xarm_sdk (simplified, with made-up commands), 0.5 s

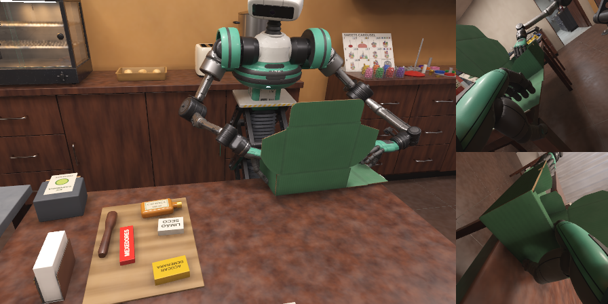R 521 -133 780, 39 23 -89, -9 97 21, 4, tips 17 40 123, 21 58 124, 5 59 125, -12 60 122, -27 63 109. L 427 307 764, 4 -54 -84, -7 84 -54, 57, tips 15 -11 124, 21 -82 125, 4 -83 125, -12 -83 122, -28 -85 109. Base. Camera 1396 -453 1331, -88 17 -44, 18 98 2
right.set_servo_cartesian([521.0, -132.8, 779.7, 167.0, 23.7, -179.9])
right.set_gripper_position(32)
right.move_thumb(17.4, 39.7, 122.7)
right.move_index(21.0, 58.0, 124.2)
right.move_middle(4.5, 58.6, 124.7)
right.move_ring(-12.1, 59.6, 121.8)
right.move_little(-26.9, 62.9, 109.0)
left.set_servo_cartesian([426.6, 306.6, 764.5, -147.1, -0.1, -175.3])
left.set_gripper_position(502)
left.move_thumb(15.2, -10.8, 124.2)
left.move_index(21.2, -82.5, 125.2)
left.move_middle(4.0, -82.5, 125.1)
left.move_ring(-12.4, -83.4, 121.7)
left.move_little(-27.9, -85.4, 109.4)
base.move(0.0, 0.0, 0.0)

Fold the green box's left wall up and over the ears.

right.set_servo_cartesian([521.0, -132.4, 778.9, 166.6, 24.1, -180.2])
right.set_gripper_position(0)
right.move_thumb(20.2, 67.5, 107.9)
right.move_index(20.1, 43.6, 118.2)
right.move_middle(4.2, 50.0, 120.9)
right.move_ring(-11.7, 55.3, 120.0)
right.move_little(-26.6, 62.1, 108.9)
left.set_servo_cartesian([432.1, 251.1, 789.4, -147.0, 0.0, -174.9])
left.set_gripper_position(505)
left.move_thumb(15.5, -11.0, 124.2)
left.move_index(21.2, -82.6, 125.2)
left.move_middle(4.1, -82.7, 125.1)
left.move_ring(-12.4, -83.6, 121.8)
base.move(0.1, 0.0, 0.0)
